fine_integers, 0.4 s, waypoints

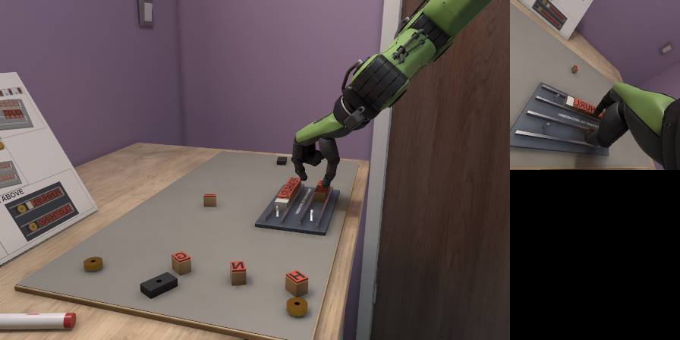R 252 -466 74, -17 -11 -98, 20 -98 8, 19, tips 15 23 124, 15 71 126, 7 44 74, -10 40 66. Base. Camera 847 27 320, -64 -71 -29, -74 67 0
25202,-46629,7422,30198,2921,-2803,1876,1524,2340,12419,1527,7058,12555,652,4374,7398,-1004,4035,6587,0,0,0

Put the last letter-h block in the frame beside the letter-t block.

28518,-45976,8348,30451,-3484,-478,1847,1546,2394,12423,1521,7039,12551,648,4386,7415,-994,4010,6568,-1,0,-1
